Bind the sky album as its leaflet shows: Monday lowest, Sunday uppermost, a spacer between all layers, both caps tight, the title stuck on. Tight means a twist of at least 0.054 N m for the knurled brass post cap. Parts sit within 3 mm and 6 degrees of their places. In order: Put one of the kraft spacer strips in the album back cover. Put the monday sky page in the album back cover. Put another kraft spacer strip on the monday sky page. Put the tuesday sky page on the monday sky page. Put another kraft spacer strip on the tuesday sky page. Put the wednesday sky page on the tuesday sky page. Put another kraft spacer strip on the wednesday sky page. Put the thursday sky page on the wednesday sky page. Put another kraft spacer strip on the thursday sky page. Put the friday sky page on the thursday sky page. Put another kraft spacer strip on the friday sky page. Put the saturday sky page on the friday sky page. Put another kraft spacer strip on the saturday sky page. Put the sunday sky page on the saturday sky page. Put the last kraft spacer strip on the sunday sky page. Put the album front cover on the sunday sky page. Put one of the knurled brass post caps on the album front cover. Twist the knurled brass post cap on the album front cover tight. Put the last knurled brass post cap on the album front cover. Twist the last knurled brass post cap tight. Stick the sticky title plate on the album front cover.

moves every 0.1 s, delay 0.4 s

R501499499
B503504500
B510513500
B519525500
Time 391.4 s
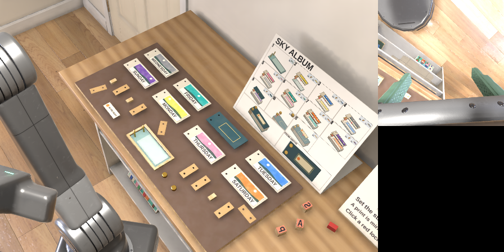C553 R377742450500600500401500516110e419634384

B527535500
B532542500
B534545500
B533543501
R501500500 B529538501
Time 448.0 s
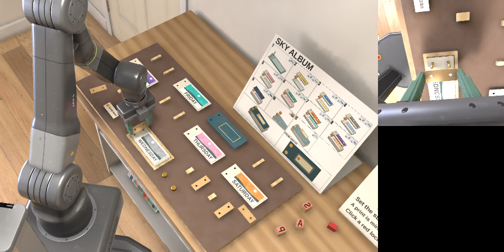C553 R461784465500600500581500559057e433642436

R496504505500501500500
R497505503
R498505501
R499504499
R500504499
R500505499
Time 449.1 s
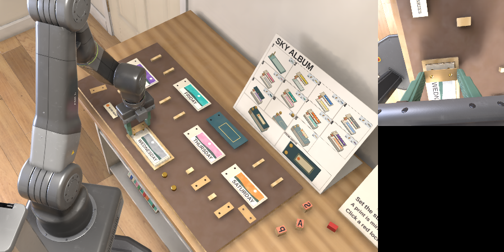C553 R460788467500600500581500558057e434644441

R500504500500500500515
hold
hold
hold
hold
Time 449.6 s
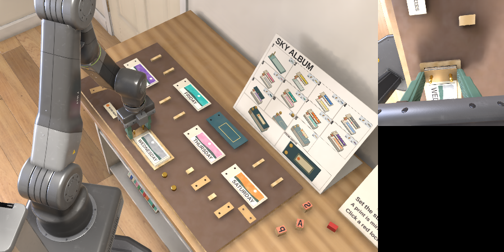C553 R460793467500600500581500558057e435648446

hold
R500492499
R501484499
R508477498
R516473498
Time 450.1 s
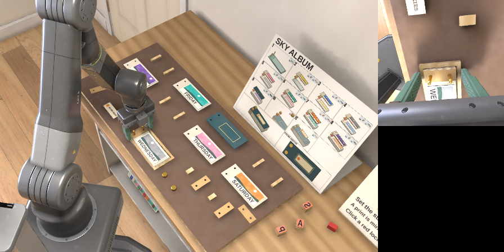C553 R460793467500600500581500558072e435648446

R529477498
R540485497
R547494496
R549499496
R550504496500499499500
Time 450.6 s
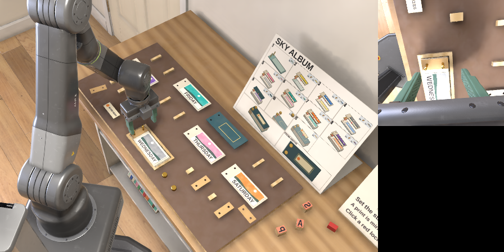C553 R467782466500600500581500558072e436642436

R549507496
R546511496
R541513496
R528512497
R516510498
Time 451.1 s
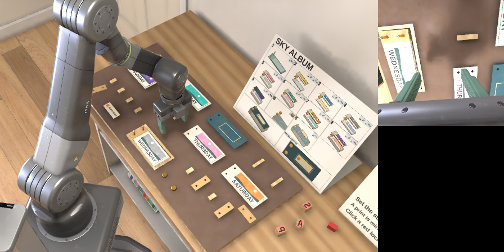C553 R494782464500600500581500559072e451646436

R506505499
R501501499
hold
hold
R499502500
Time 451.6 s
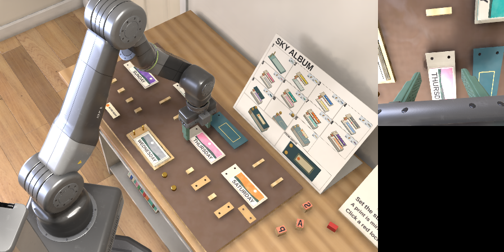C553 R508788463500600500581500559072e462653438

R498506500
R498511500
R498513499
R499511499
R499507500
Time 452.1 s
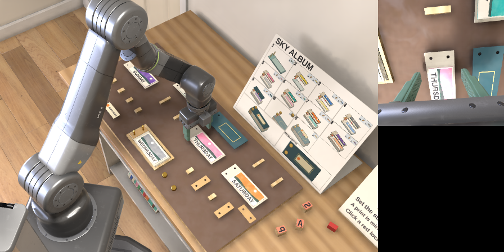C553 R508790463500600500581500559072e462654439

R499503500
R499500499
hold
hold
R499499500500500500481
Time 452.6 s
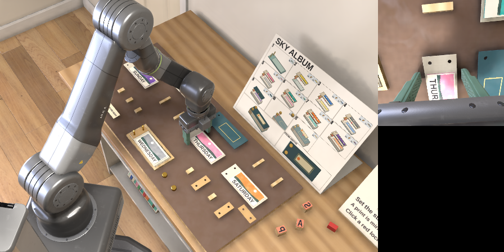C553 R507795463500600500581500559072e465657442

hold
hold
hold
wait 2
R499498499500500500494
R499491499
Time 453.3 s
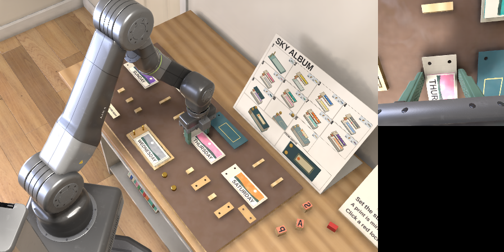C553 R507795463500600500581500559057e465657442

R497483499
R488477498
R478476497
R465480495
R455488494
R449494493
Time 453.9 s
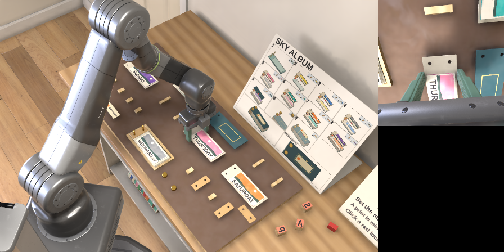C553 R505789463500600500581500559057e461652439

R448498493
R449501493
R453502494
R464501495
R477501496
